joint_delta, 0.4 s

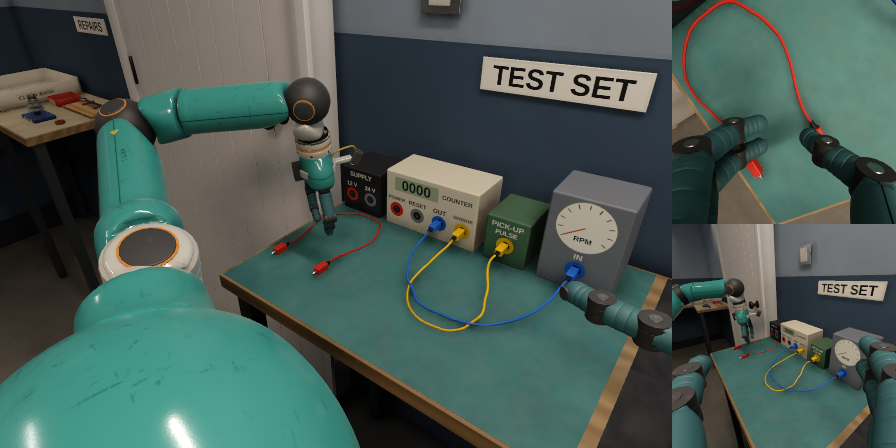R joints 43 66 40 137 117 -57 85, 384 -174 284, 40 91 -7, 92 -40 3, 126, tips 0 -75 146, 12 74 147, -12 74 147. L joints 119 107 -72 123 103 -92 112, 433 366 82, 13 7 -99, -36 -93 -11, 28, tips 0 23 146, 12 -23 146, -12 -22 146. Torso joints 341. Base. Camera 16 -254 514, 50 70 -51, 80 -60 -5

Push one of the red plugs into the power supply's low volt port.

L450552477430543433638501t500500500i500500499m500499500 B500500500
